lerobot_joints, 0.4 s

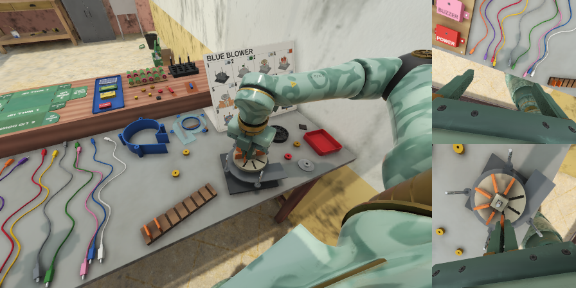R joints 103 67 -100 133 -132 107 97, 372 -285 135, 5 -9 -99, -90 -44 0, 4. L joints 110 64 -80 105 154 -139 96, 448 347 292, 0 0 -100, 0 -100 0, 110. Torso joints 307. Base. Head -31 47. Camera 146 -41 522, 58 -35 -73, -51 -86 0
{"right_j1.pos": 103.0, "right_j2.pos": 66.7, "right_j3.pos": -100.5, "right_j4.pos": 133.4, "right_j5.pos": -131.6, "right_j6.pos": 106.8, "right_j7.pos": 97.0, "right_grip.pos": 3, "left_j1.pos": 110.1, "left_j2.pos": 64.3, "left_j3.pos": -79.8, "left_j4.pos": 104.8, "left_j5.pos": 154.1, "left_j6.pos": -139.3, "left_j7.pos": 96.3, "left_grip.pos": 100, "t1.pos": 307.1, "forward.pos": 0.0, "left.pos": 0.0, "turn_left.pos": 0.0, "pan.pos": -31.0, "tilt.pos": 47.0}

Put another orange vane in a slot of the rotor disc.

{"right_j1.pos": 99.9, "right_j2.pos": 66.5, "right_j3.pos": -101.5, "right_j4.pos": 132.5, "right_j5.pos": -133.6, "right_j6.pos": 103.9, "right_j7.pos": 98.1, "right_grip.pos": 0, "left_j1.pos": 110.1, "left_j2.pos": 64.3, "left_j3.pos": -79.8, "left_j4.pos": 104.9, "left_j5.pos": 154.1, "left_j6.pos": -139.3, "left_j7.pos": 96.3, "left_grip.pos": 100, "t1.pos": 307.1, "forward.pos": 0.0, "left.pos": -0.1, "turn_left.pos": 0.0, "pan.pos": -30.9, "tilt.pos": 47.1}
